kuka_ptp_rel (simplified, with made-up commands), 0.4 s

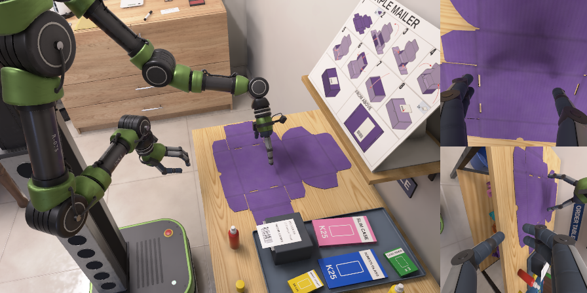R joints -59 -27 120 -6 -89 59, 301 -46 105, 73 0 -68, 68 0 73, 29, tips 0 -24 146, 12 23 146, -12 23 146. L joints -15 29 51 40 -71 94, 619 9 56, 4 0 -100, 0 -100 -1, 126, tips 0 75 145, 12 -74 147, -12 -74 147. Torso joints 741. Base. Camera 328 -877 945, 10 72 -68, 98 -20 -8

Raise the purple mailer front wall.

R: PTP_REL {A1 -1.92, A2 1.82, A3 -14.55, A4 -2.52, A5 13.56, A6 4.27}
R: GRIP(29.7)
L: PTP_REL {A1 -0.04, A2 4.95, A3 -13.91, A4 2.40, A5 5.81, A6 -5.72}
